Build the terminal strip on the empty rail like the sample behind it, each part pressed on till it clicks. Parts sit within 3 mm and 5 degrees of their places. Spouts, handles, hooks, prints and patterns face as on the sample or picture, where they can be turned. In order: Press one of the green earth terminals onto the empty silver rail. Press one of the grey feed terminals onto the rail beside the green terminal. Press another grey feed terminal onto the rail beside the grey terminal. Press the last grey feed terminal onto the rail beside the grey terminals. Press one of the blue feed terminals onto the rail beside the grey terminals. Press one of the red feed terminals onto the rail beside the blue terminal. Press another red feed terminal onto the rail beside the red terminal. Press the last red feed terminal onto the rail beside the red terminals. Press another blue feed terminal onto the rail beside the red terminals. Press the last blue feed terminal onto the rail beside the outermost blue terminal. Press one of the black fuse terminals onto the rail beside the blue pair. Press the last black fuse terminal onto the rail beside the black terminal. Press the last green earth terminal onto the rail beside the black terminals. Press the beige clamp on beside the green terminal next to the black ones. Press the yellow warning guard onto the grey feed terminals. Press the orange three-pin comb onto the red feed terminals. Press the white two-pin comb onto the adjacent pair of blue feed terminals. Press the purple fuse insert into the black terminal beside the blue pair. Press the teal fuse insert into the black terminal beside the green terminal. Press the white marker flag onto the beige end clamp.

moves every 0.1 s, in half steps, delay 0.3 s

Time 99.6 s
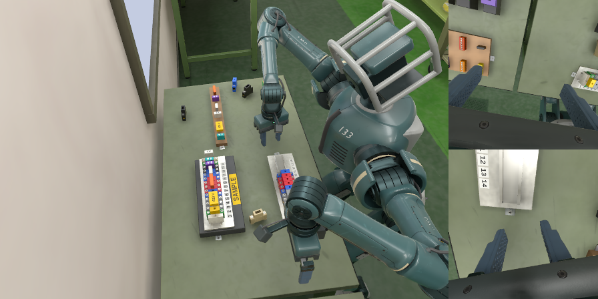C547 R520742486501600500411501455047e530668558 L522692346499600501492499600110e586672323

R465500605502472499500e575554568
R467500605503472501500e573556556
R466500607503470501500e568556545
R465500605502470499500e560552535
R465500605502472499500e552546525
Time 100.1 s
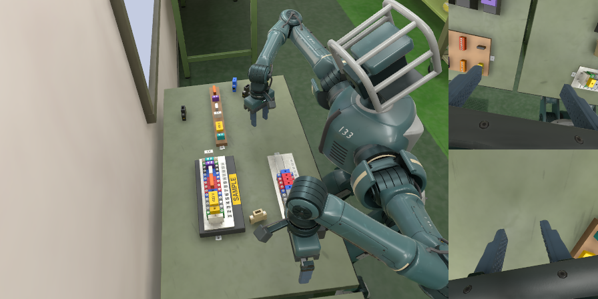C547 R512743514501600500426500433047e550684579 L522692346499600501492499600110e586672323

R465500605501472502500e548542518
R465498605501470502500
R465498605502470499500
R465500605502472499500
R465500605503472501500
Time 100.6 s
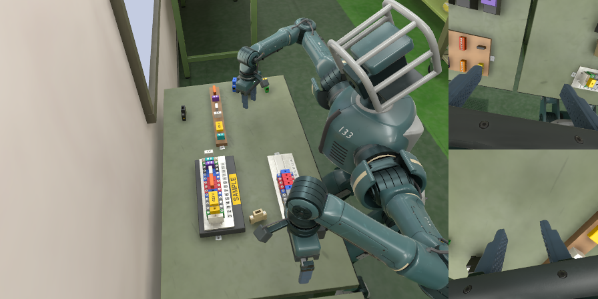C547 R503743541500600499447500415047e564696585 L522692346499600501492499600110e586672323

R465500605501470502500
R466500601502472499500
R474500576502478499500
R480500555503484501500
R481500557501484502500
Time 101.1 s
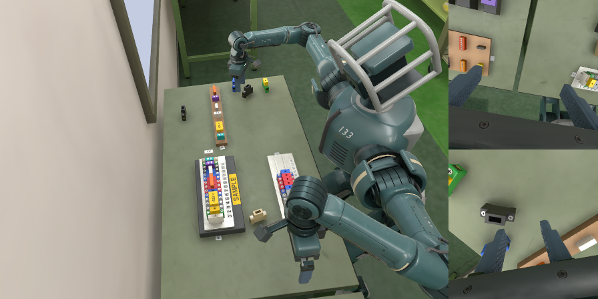C547 R495743568501600499471499404047e567699586 L522692346499600501492499600110e586672323

R479502564500484500500
R485502544500488500500
hold
hold
hold
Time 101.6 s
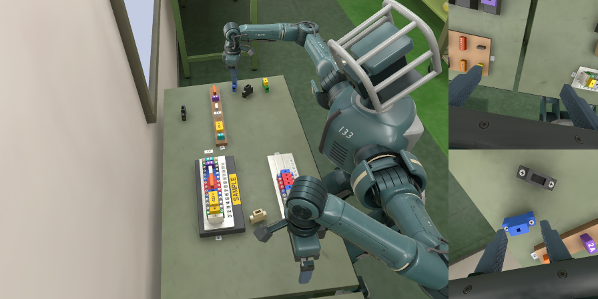C547 R490744583501600499485499401047e565698585 L522692346499600501492499600110e586672323

hold
hold
R498508501
R496518501501498502500
R498530501
R498536501500498500500
